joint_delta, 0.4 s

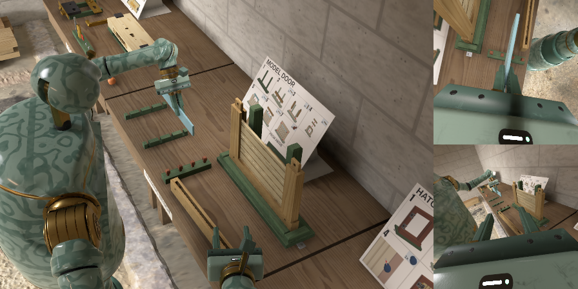R joints 13 63 17 110 -67 92 -82, 387 -295 420, 16 97 -16, 99 -17 -1, 54. L joints 3 69 13 102 136 -112 -28, 388 425 219, 13 -51 -85, -97 -25 1, 6. Torso joints 368. Base. Camera 187 -1024 1323, 17 74 -65, 98 -22 0

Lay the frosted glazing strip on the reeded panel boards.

R501501501500501501501500 L898438186490491458684494 T499 B500500500
